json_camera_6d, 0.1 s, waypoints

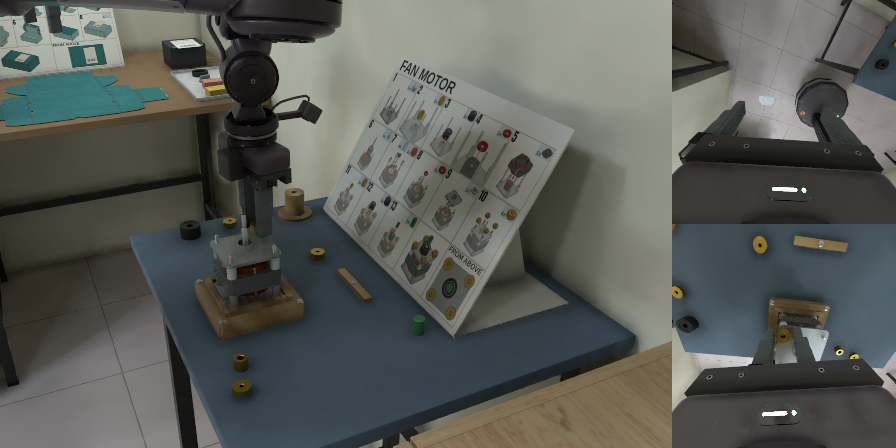R -108 -2 953, 0 89 46, 60 36 -71, 27. L -515 -357 1213, 0 89 45, 65 34 -67, 110. Base. Camera 546, 0 -89 -46
{"right": {"position": [-0.108, -0.002, 0.953], "rotation": [0.799, -0.274, 0.536, 0.602, 0.365, -0.710], "gripper": 0.027}, "left": {"position": [-0.515, -0.357, 1.213], "rotation": [0.756, -0.296, 0.584, 0.655, 0.343, -0.673], "gripper": 0.110}, "base": [0.000, 0.000, 0.000]}

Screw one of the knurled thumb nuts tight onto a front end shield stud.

{"right": {"position": [-0.108, -0.003, 0.954], "rotation": [0.338, -0.427, 0.839, 0.941, 0.154, -0.301], "gripper": 0.027}, "left": {"position": [-0.515, -0.357, 1.214], "rotation": [0.756, -0.297, 0.584, 0.655, 0.344, -0.673], "gripper": 0.110}, "base": [0.000, 0.000, 0.001]}
